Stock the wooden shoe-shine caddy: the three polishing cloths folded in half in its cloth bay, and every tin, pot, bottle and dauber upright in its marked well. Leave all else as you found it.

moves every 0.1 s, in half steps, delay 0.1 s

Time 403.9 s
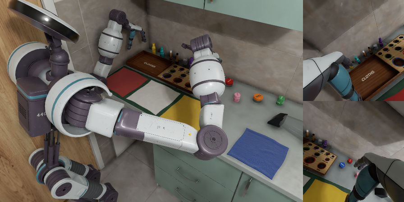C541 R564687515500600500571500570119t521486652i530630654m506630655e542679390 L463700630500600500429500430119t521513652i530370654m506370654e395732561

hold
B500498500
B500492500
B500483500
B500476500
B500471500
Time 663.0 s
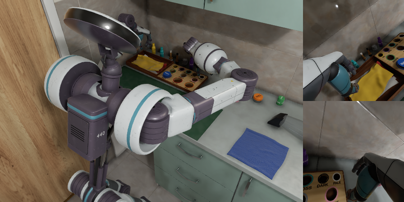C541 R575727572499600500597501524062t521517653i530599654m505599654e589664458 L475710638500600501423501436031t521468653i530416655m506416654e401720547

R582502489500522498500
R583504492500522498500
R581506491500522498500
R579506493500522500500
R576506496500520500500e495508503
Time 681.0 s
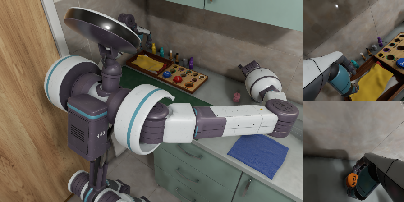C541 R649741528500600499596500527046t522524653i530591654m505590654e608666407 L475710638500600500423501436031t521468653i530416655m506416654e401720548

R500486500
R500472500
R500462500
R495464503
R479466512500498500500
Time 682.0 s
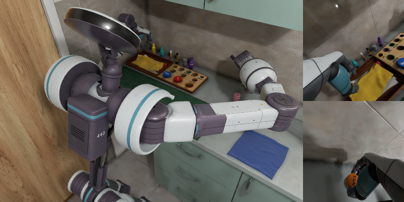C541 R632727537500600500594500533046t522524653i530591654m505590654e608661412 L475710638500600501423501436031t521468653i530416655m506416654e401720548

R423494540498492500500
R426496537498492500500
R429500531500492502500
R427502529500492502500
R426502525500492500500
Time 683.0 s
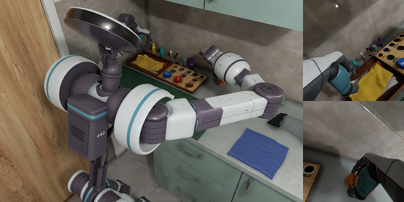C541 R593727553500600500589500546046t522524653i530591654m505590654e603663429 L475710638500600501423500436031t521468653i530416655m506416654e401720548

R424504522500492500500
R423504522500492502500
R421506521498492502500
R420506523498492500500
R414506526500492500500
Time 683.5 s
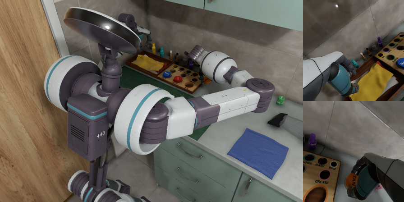C541 R572728559500600499585501552046t522524653i530591654m505590654e599664439 L475710638500600501423500436031t521468653i530416655m506416654e401720548

R407508527500492500500
R414510526500492500500
R428512523500492500500
R452512515
R472514507
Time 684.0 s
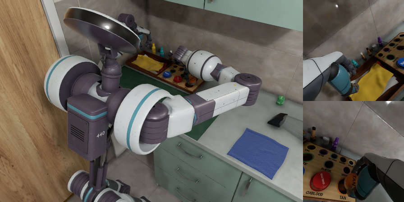C541 R550731566500600499581500558046t522524653i530591654m505590654e592667452 L475710638500600500423500436031t521468653i530416655m506416654e401720548

R489516502
R498518500
R500514500
R500510500
R498504500500498500500
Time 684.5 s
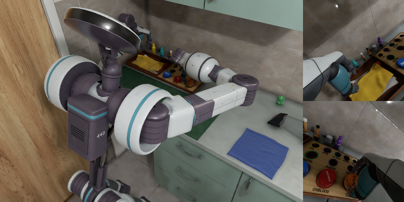C541 R548735566500600499581500558046t522524653i530591654m505590654e590669454 L475710638500600501423500436031t521468653i530416655m506416654e401720547

hold
R500500500
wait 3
R500502498
R502504498
R502506498
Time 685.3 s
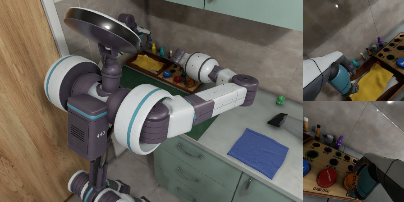C541 R548736566500600499581500559046t522524653i530591654m505590654e590670454 L475710638500600500423501436031t521468653i530416655m506416654e401720547

R500506500
R500508500
R500508500
R500508500
R500508500
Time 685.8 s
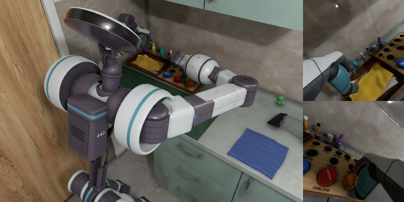C541 R548738566500600499581500559046t522524653i530591654m505590654e590671454 L475710638500600500423501436031t521468653i530416655m506416654e401720547

R500508500
R500506500
R500504500
hold
hold
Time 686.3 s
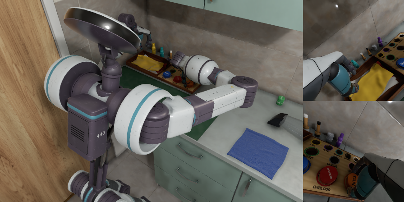C541 R548740566500600499581500559046t522524653i530591654m505590654e590671454 L475710638500600501423501436031t521468653i530416655m506416654e401720548

R500502500
R500504500t500509499i499494499m501497499
Rt500503500i500498500m500499500
Rt500499500i500501500m500501500
hold
Rt500499500i500501500m500501500
Ri500501500m500501500
Rt500497500i500503500m500503500
Rt500494500i500507500m500507500
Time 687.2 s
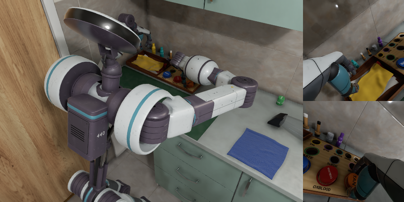C541 R548740566500600499581500559050t521522653i530593654m505592654e589672454 L475710638500600500423501436031t521468653i530416655m506416654e401720548

Ri500508500
Rt500497500i500507500
Ri500502500
Ri500499500
hold
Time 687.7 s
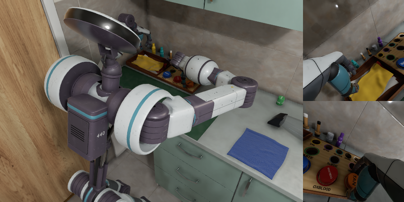C541 R548740566500600499581500559062t521517653i530600654m505599654e590672454 L475710638500600501423501436031t521468653i530416655m506416654e401720548

hold
R500482500
R500464500
R502456498i500499500
R507462495t500501500i500498500
R525470485500502500500t500504500m501499500
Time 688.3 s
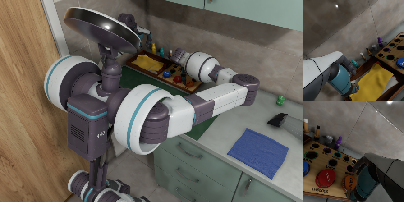C541 R548733566500600499581500559062t521517653i530599654m505599654e590669454 L475710638500600501423501436031t521468653i530416655m506416654e401720548

R548474473t500502500
R569478460500502500500t500502500i500499500m500499500
R582482453500502502500t500505500i500496500m500497500
R589488448500504502500t500499500i499500500m499500500
R590492446500504500500t500504500i500498500m500498500
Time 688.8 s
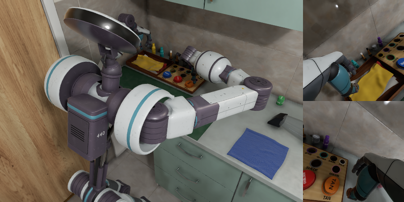C541 R567727555500600499582500557055t522521653i530596655m506596654e600664437 L475710638500600500423501436031t521468653i530416655m506416654e401720547

R585496451500504500500t499500500i500499500
R578498456t500503500i500498500
R573500461500502500500t500506499i500495499m500498499
R573500461500504500500t500501500i500498500m500497500
R575500461t500502500i500498500m500498500
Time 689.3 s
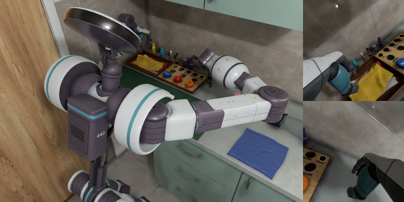C541 R586726544500600500584500555049t521525653i530593654m506595654e605662422 L475710638500600500423501436031t521468653i530416655m506416654e401720547

R575502461500502500500t500499501i500501501m500500501
R575502461500502500500
R572502463500504500500t500504500i500497500m500498500
R568504466t500501500i500498500m500498500e509490455
R561504471i500498500m500497500
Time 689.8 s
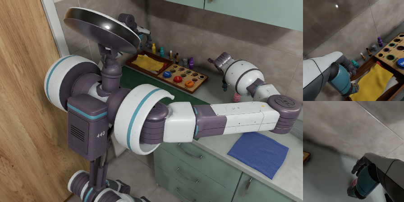C541 R606727533500600500585501552046t521526654i530592655m506593655e609661407 L475710638500600501423501436031t521468653i530416655m506416654e401720547

R547502476500502498500
R534500484
R518502491
R509502498
hold
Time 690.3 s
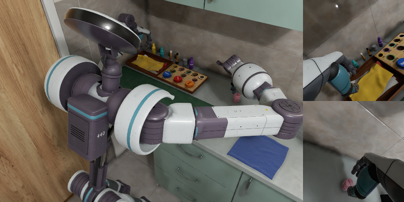C541 R616727529500600500586500551045t521526654i530591655m506591655e610660400 L475710638500600501423501436031t521468653i530416655m506416654e401720548

R500500500
hold
hold
R500508500
R500518500
R500524500
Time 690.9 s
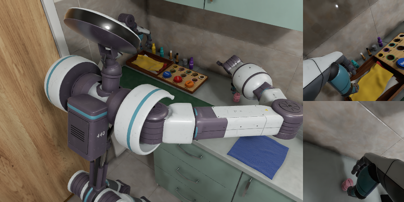C541 R616729529500600500586500551045t521526654i530591655m506591655e610660400 L475710638500600501423501436031t521468653i530416655m506416654e401720548

R500526500
R500526500
R500526500
R500522500
R500520500
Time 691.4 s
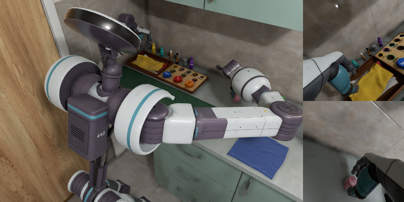C541 R616736529500600500586500551045t521526654i530591655m506591655e609664401 L475710638500600501423501436031t521468653i530416655m506416654e401720548

R500512500
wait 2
Rt500502500i500497500m500498500
Rt500506500i500494500m500494500
Ri500494500
Rt500506500i500494500m500494500
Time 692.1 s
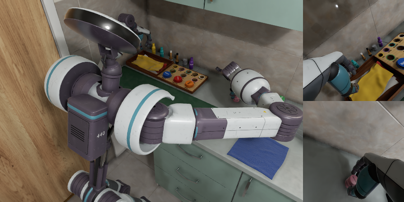C541 R616738529500600500586500551038t521529654i530587655m506587655e609664401 L475710638500600501423501436031t521468653i530416655m506416654e401720548

Rt500505500i500494500m500494500
Rt500505500i500494500m500494500
Rt500500499i500499500m500494500
Rt500504499i500496499m500499499
Rt501510498i500494498m500499499
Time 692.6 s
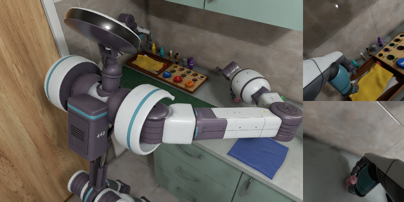C541 R616737529500600500586500551030t521531654i530582655m506580655e609664401 L475710638500600501423501436031t521468653i530416655m506416654e401720548

Rt501514497i500492498m500499498
Rt501511498i500494499m500498499
Ri500494498
Ri500493498
hold
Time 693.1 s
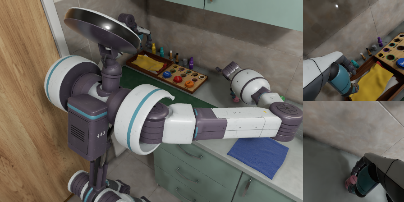C541 R616738529500600500586500551028t521533653i530582655m506581654e609664401 L475710638500600501423501436031t521468653i530416655m506416654e401720548

hold
R500484500t501510497m500497499
R500468500t501511497i499492498
R498466502
R493476505
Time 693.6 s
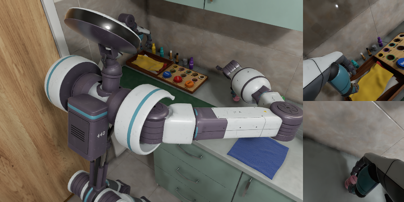C541 R616734529501600500586499551028t521533653i530582655m505581654e610663401 L475710638500600500423501436031t521468653i530416655m506416654e401720548

R481482515
R470484529t501511498
R455488542
R443490552t501512498i500491498e490496561
R433490561m501496499e486496573
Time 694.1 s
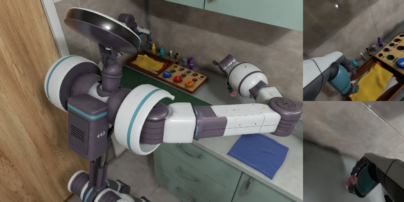C541 R608729536500600500586500551028t521533653i530582655m505581654e608662410 L475710638500600501423500436031t521468653i530416655m506416654e401720548

R431492564t501512497e483500578
R428496566
R428496566
R431494562
R434498559
